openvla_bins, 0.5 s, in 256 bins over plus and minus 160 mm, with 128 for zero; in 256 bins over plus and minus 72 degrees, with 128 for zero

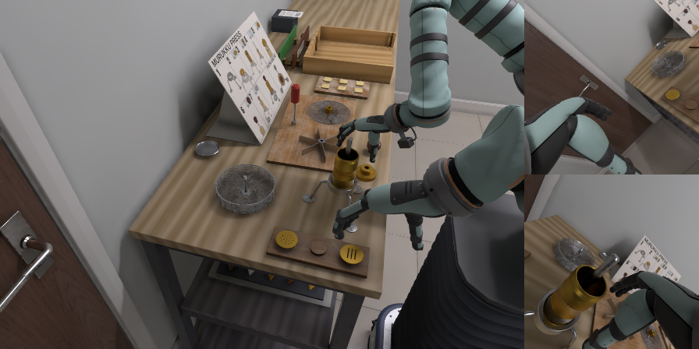R 229 -60 873, -12 68 72, -81 -49 33, 76, tips 13 -5 105, 18 82 106, 3 85 105. L 156 82 482, 2 73 68, 96 18 -22, 81, tips 13 10 103, 18 -89 104, 3 -90 105. Base. Camera 709, -2 -73 -68

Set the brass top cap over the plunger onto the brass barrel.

159 130 183 122 157 146 236 128 124 128 128 131 128 128 127 128 128 128 128 128 128 128 255 128 128 128 128 128 128 128 128 128 128 128 128
